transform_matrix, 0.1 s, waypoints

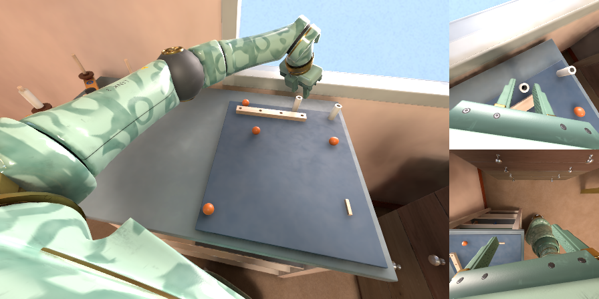R 389 -362 257, 0 0 -100, -84 -54 0, 110. L 747 78 87, 47 -19 -86, -37 -93 0, 36. Base. Head 30 52. Camera 171 37 433, 53 31 -79, 50 -87 0
right matrix: 0.541 -0.841 -0.001 0.389 -0.841 -0.541 0.005 -0.362 -0.004 -0.002 -1.000 0.257; gripper: 0.110
left matrix: 0.801 -0.374 0.468 0.747 -0.322 -0.927 -0.190 0.078 0.505 0.001 -0.863 0.087; gripper: 0.036
base: 0.000 0.000 0.000
head: 0.524 0.906

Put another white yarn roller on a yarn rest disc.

right matrix: 0.541 -0.841 -0.001 0.390 -0.841 -0.541 0.004 -0.362 -0.004 -0.002 -1.000 0.258
left matrix: 0.805 -0.372 0.463 0.745 -0.319 -0.928 -0.190 0.075 0.500 0.005 -0.866 0.053
base: 0.000 0.000 0.001
head: 0.515 0.907
